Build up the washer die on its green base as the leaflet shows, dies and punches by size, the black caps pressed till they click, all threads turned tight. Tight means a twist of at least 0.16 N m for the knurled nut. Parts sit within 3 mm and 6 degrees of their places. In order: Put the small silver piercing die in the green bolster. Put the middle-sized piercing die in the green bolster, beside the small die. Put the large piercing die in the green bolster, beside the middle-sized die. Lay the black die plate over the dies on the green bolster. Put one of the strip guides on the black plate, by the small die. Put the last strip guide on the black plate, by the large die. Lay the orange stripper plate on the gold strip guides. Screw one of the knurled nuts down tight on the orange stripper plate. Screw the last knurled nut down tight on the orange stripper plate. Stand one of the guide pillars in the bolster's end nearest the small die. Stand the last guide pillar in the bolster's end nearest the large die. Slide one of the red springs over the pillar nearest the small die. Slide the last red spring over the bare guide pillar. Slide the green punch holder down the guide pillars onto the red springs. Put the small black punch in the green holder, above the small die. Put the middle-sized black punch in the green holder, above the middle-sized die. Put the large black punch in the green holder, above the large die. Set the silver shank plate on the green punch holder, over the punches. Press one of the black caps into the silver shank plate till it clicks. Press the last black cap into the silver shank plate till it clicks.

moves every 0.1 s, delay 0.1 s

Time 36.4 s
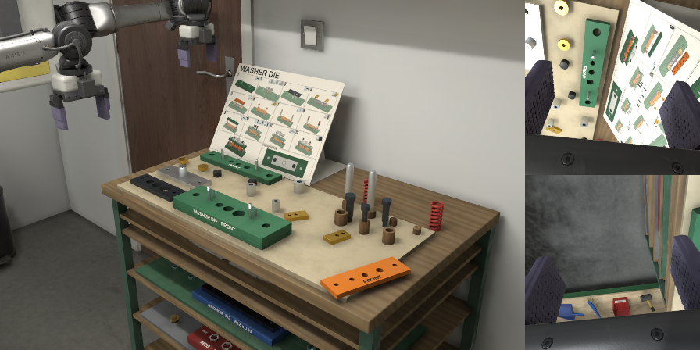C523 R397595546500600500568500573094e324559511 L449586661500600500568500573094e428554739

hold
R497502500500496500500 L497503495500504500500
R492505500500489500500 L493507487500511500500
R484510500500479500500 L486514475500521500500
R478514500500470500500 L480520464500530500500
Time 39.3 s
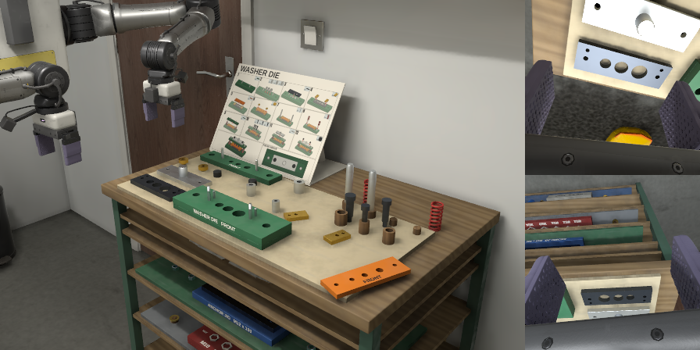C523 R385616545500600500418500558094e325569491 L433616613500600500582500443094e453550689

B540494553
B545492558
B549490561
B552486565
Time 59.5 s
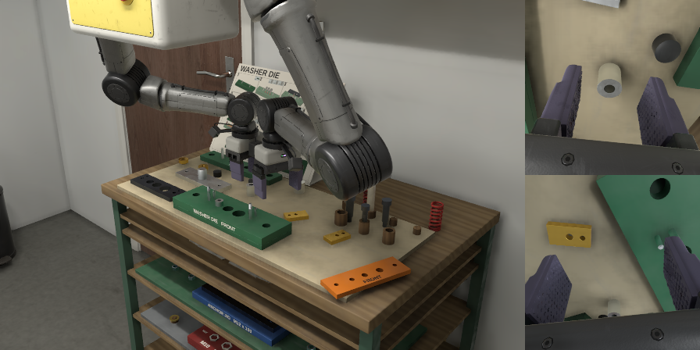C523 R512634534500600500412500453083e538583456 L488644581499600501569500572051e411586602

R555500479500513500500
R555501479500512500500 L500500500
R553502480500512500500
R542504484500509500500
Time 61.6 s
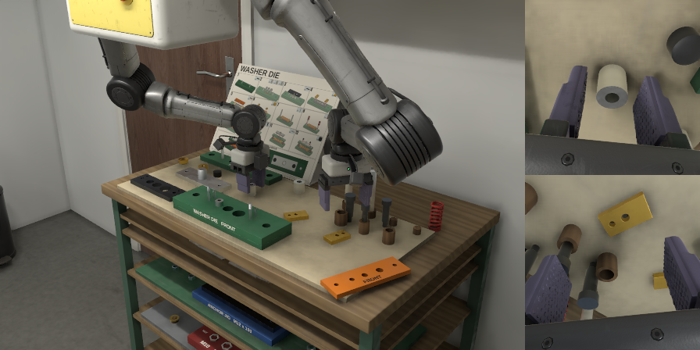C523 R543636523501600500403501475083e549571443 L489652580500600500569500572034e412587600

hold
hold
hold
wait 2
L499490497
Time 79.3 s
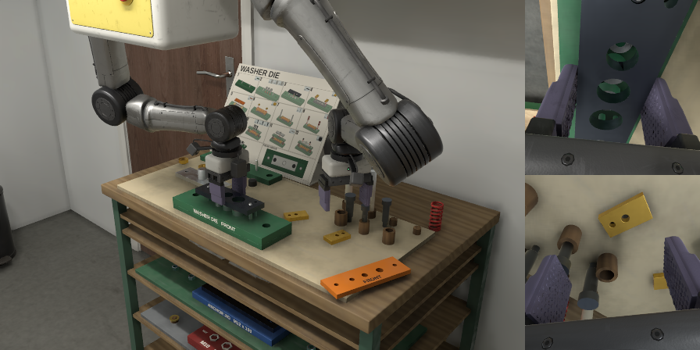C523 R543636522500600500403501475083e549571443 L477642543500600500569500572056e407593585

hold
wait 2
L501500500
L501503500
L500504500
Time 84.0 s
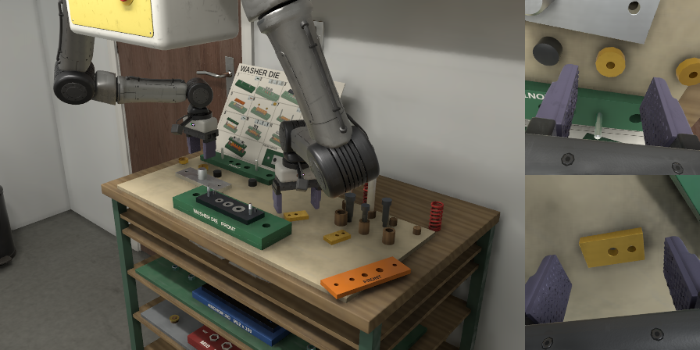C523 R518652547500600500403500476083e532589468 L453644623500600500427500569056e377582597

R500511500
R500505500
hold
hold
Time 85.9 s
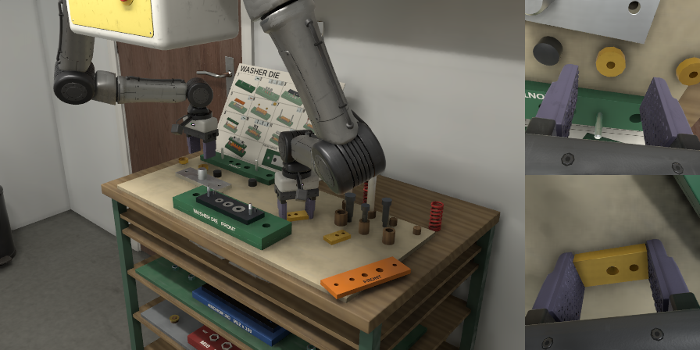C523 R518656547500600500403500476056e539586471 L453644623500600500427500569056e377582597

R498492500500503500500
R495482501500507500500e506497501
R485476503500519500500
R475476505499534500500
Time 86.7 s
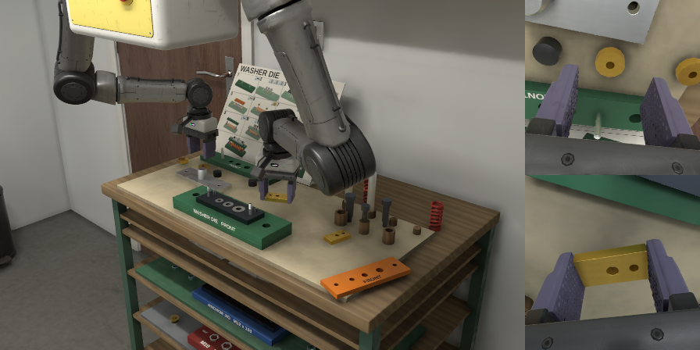C523 R503643549500600500410500544056e524592471 L453644623500600500427500569056e377582597

R467490506500546499500
R466490506500546499500e447509501
R466490506500546500500e446505502
R467490506500546500500e443502502
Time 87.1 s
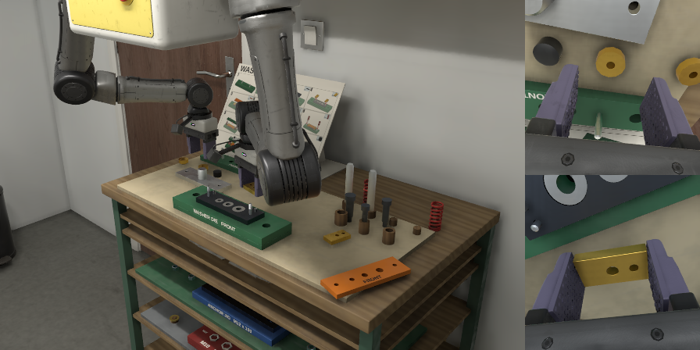C523 R491639551500600500450500587056e507595471 L453644623500600500427500569056e377582597

R467490505500546500500e441499502
R467490505500546500500e441495503
R467492506500545500500e441491504
R467495506500545499500e448489505
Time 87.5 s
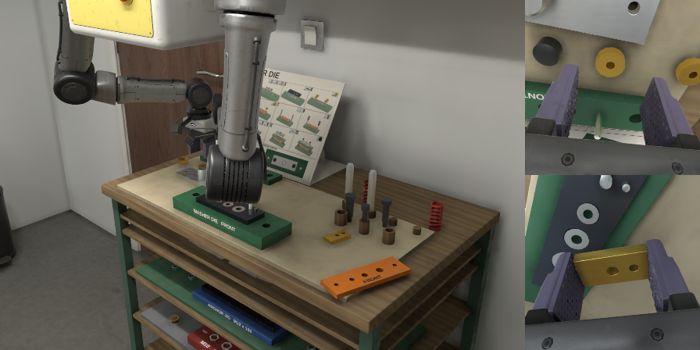C523 R477635553499600500515500599056e483595472 L453644623500600500427500569056e377582597

R472500505500538499500e461489504
R481503503500528500500e477493502
R490503502500516500500e491497501
hold
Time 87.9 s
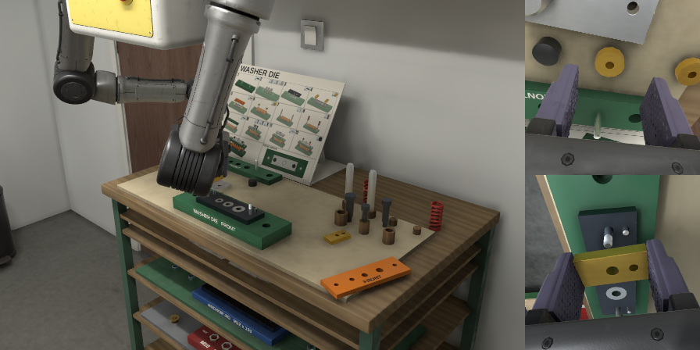C523 R465635556500600500567500574056e465591474 L453644623500600500427500569056e377582597

R499500500
hold
hold
R500503500
R500507500
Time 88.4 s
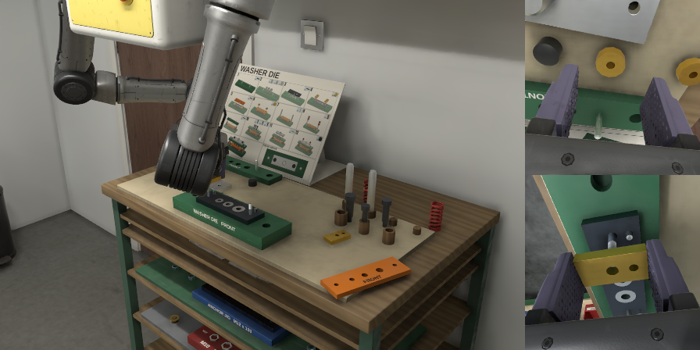C523 R464635556500600500569500573056e465591474 L453644623500600500427500569056e377581597

R500509500
R500508500
R500509500
R500511500
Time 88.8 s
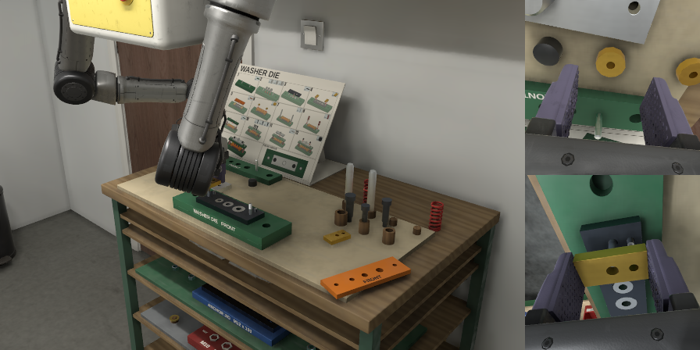C523 R464639556500600500569500573056e466591474 L453644623500600500427500569056e377581597

R500510500
R500506500
hold
hold
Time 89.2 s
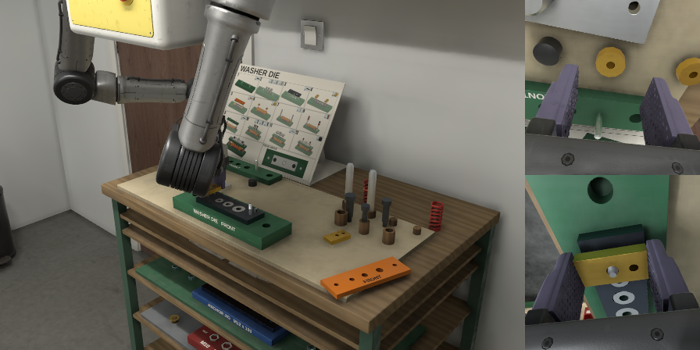C523 R464642556500600500569500573056e466591474 L453644623500600500427500569056e377581597

hold
R500502500
R500505500
R500507500
R500506500500500500514
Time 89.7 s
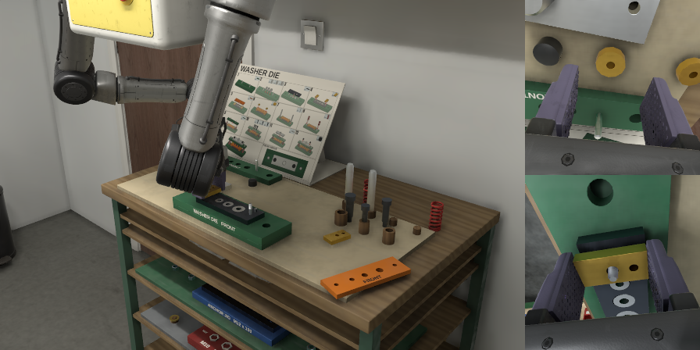C523 R464644556500600500569500573056e466591474 L453644623500600500427500569056e377581597

R500504500
hold
hold
hold
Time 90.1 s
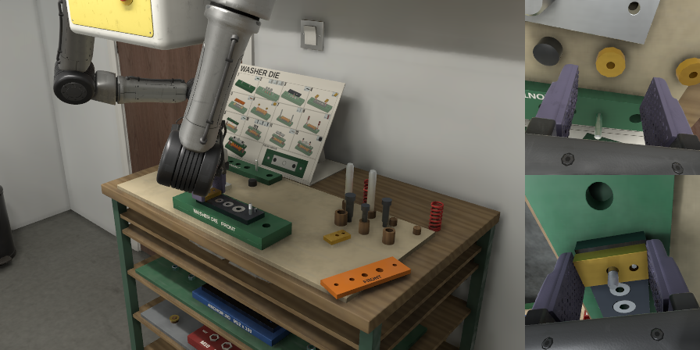C523 R464645556500600500569500573060e466591474 L453644623500600500427500569056e377581597

hold
hold
hold
R500487500500500500486e501500499
R504476499500499500500e502501497
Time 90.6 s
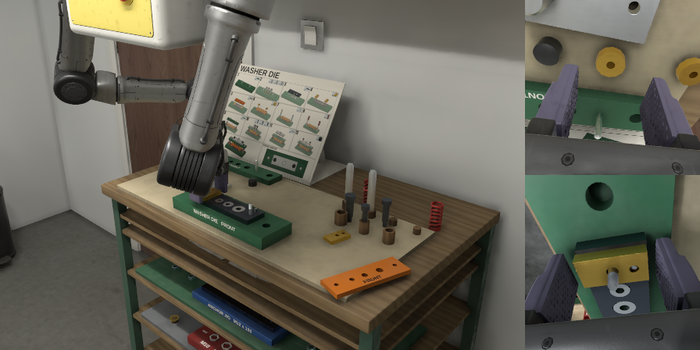C523 R464645555500600500569500573070e466591474 L453644623500600500427500569056e377581597

R521474491500490500500e516504489
R540480481500480500500e535508481
R553488474500474500500e550509476
R557494472500472500500e557507474
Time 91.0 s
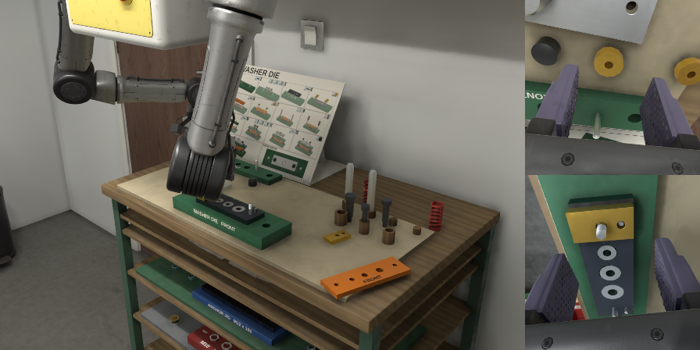C523 R475635551500600501554499584059e479594467 L453644623500600500427500569056e377581597

R558498472500471500500e560503474 L500500500
R558500473499471500500e561497473
R558506473499472500500e561492473
R557512473500472500500e559487473
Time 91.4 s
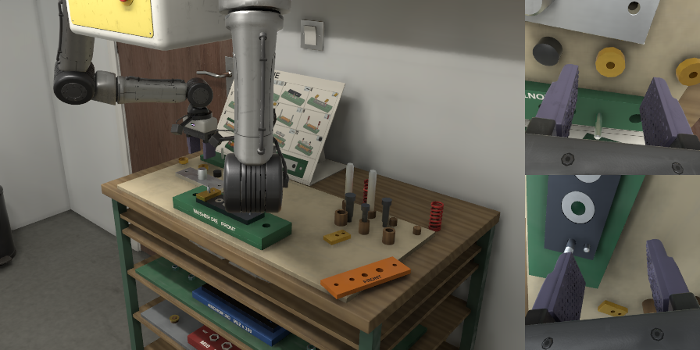C523 R499634539500600500514500599056e504593456 L453644623500600500427500569056e377581597

R556516473500472500500e557483473
R555516473500472500500e554478475
R556516474500473500500
R554515474500474500500
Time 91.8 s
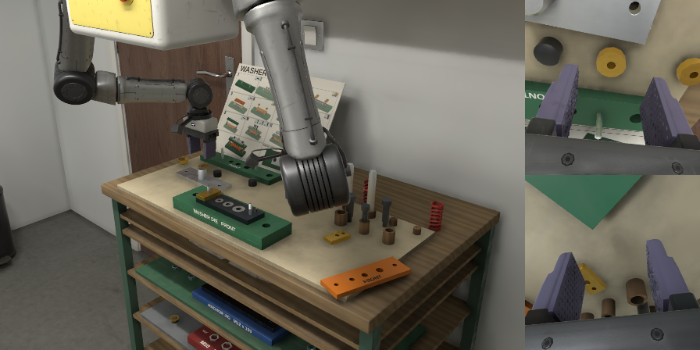C523 R523641528500600500474500596056e527584445 L453644623500600500427500569056e377581597

R542512479500479500500
R529509486500485500500
R514505494500492500500
hold
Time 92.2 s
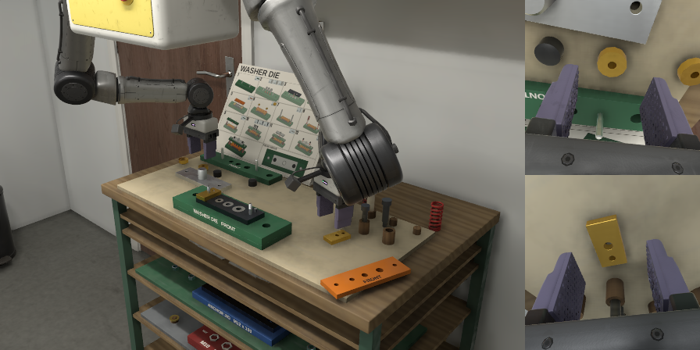C523 R539646520500600500449500586056e537578441 L453644623500600500427500569056e377581597

hold
R499500500
hold
hold
R500508501
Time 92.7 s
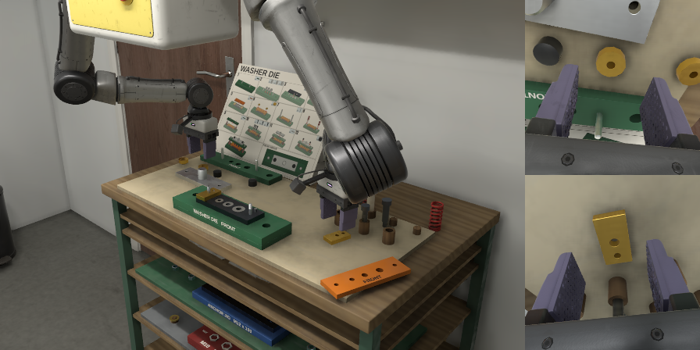C523 R539646520500600500448500585056e537578441 L453644623500600500427500569056e377581597

R500516502
R500521502
R500520501
R500515500
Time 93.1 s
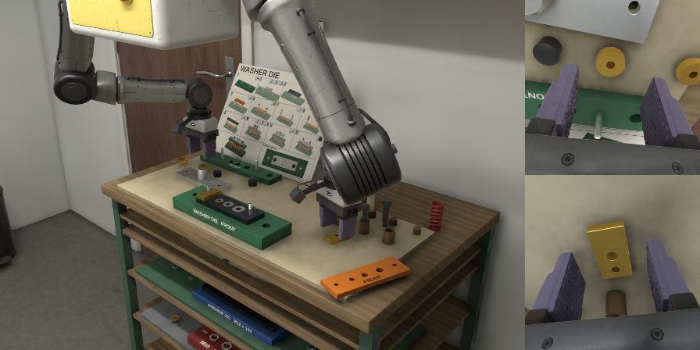C523 R539653521500600500448500585056e535580444 L453644623500600500427500569056e377582597

R500510500
R501505499
hold
R500500500
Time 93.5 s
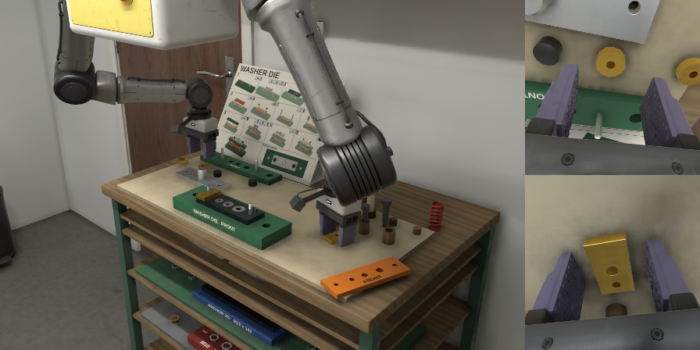C523 R539656521500600500448500585056e534581444 L453644623500600500427500569056e377581597

R500500500500500500464
hold
R500500500
hold
hold
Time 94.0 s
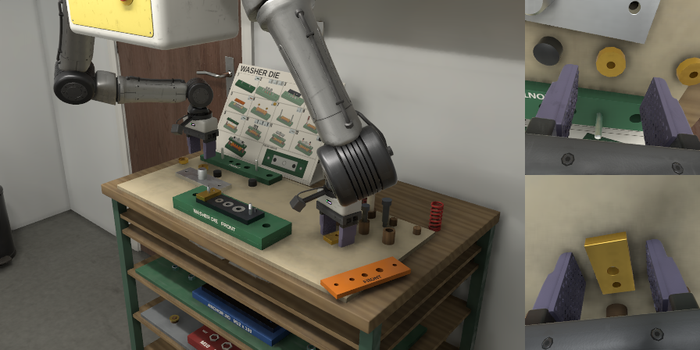C523 R539656521500600500448500585046e534581444 L453644623500600500427500569056e377581597

hold
hold
hold
hold
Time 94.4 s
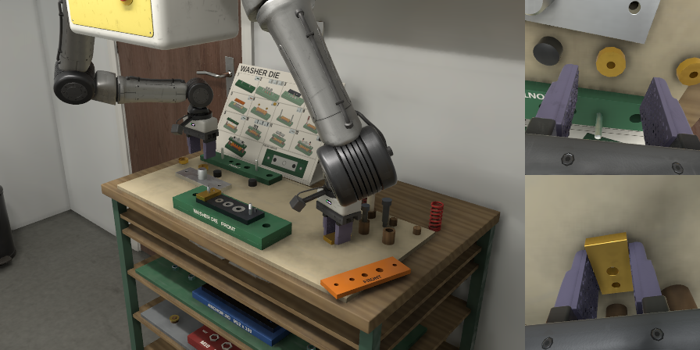C523 R539656521500600500448500585030e534581444 L453644623500600500427500569056e377581597

hold
R499489500
R495479501500499500500
R479473504500496500500
R461474509500494500500
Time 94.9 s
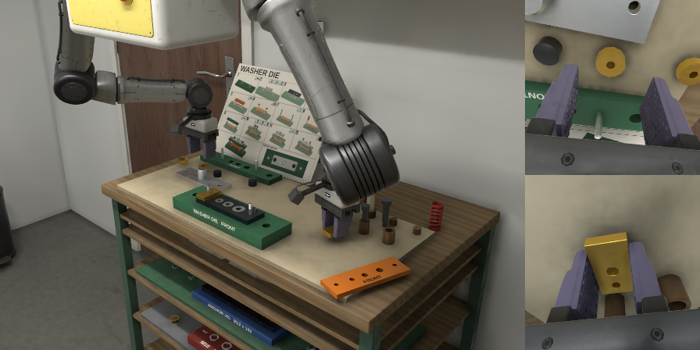C523 R536649521500600500446500584030e535580443 L453644623500600500427500569056e377581597

R449476512500493500500e488508506
R448479512499492500500
R449479511500492500500
R448480511500492501500
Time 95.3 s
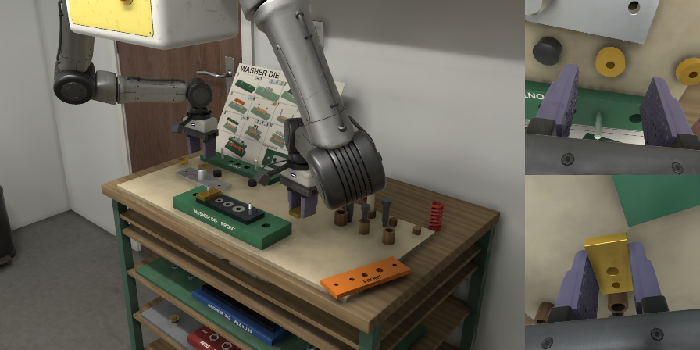C523 R515639526501600500437500577030e528584446 L453644623500600500427500569056e377581597

R447483511500492501500
R449487512500492500500
R459495509500494500500
R472502506500496500500
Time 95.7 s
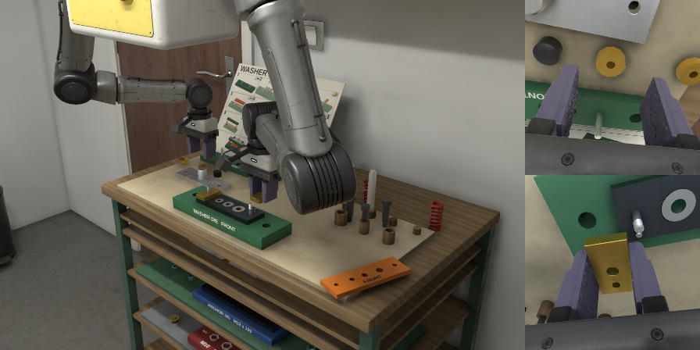C523 R494634530500600500429500570030e518589452 L453644623500600500427500569056e377581597

R486504503
hold
hold
hold
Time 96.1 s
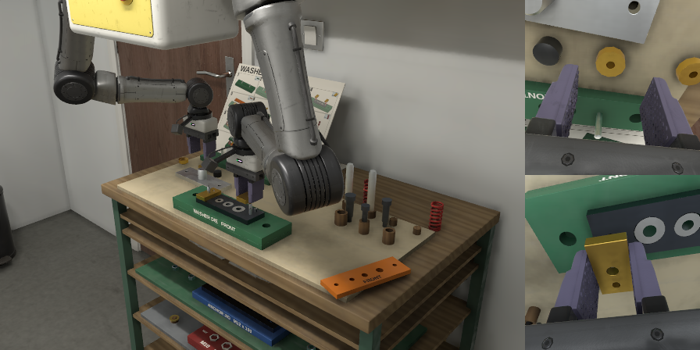C523 R490635531500600500428500569030e516590453 L453644623500600500427500569056e377581597

hold
R501504499500499500500
R501508499
R500509500
R500507500
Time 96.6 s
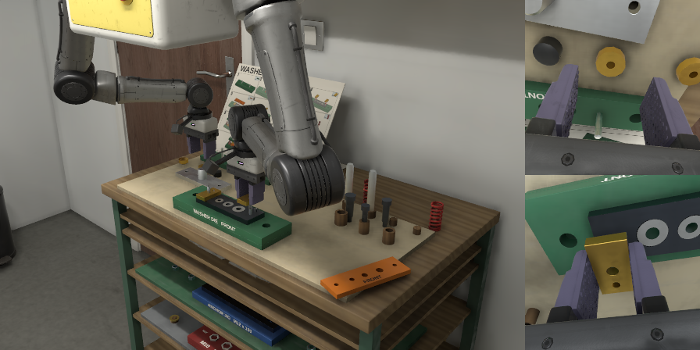C523 R491637531500600500427500568030e516590453 L453644623500600500427500569056e377581597

R500508500
R500510500e503500502
R500509500
R500505500
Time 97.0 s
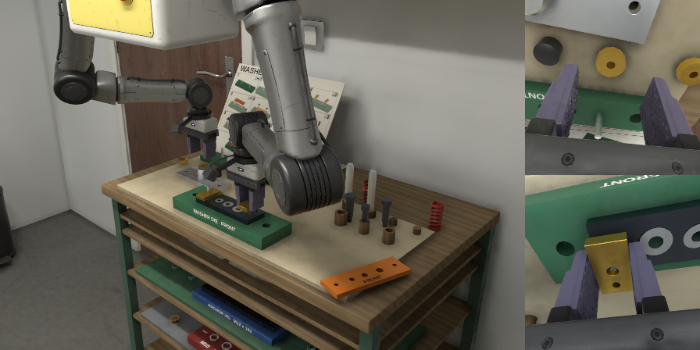C523 R490641531500600500427500569030e517590454 L453644623500600500427500569056e377582597

R500502500
hold
R500500500
hold
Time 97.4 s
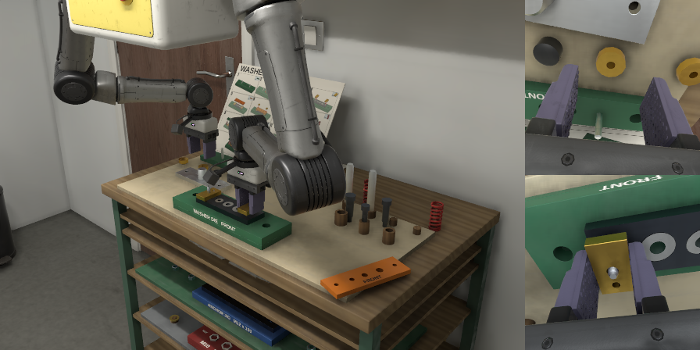C523 R490642531500600500427500569030e517590454 L453644623500600500427500569056e377581597

hold
R500502500
R500505500
R500507500
R500507500500499500515
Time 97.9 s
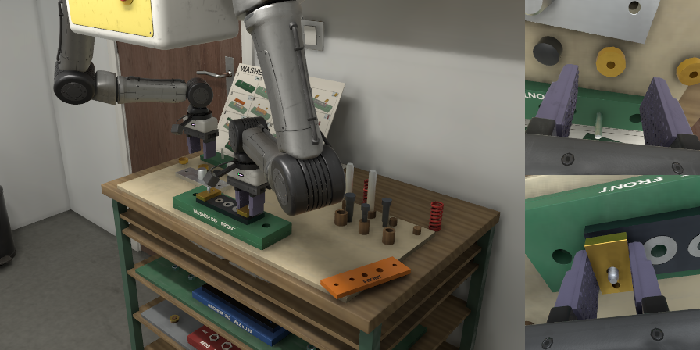C523 R490644531500600500427500569030e517590454 L453644623500600500427500569056e377581597

hold
R500501500500500500500
hold
R500500500
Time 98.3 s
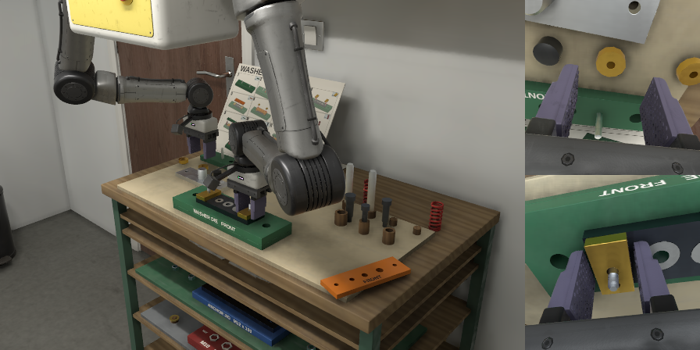C523 R490645531500600500427500568042e517590454 L453644623500600500427500569056e377581597

hold
hold
hold
R500488500500500500538
R503477498
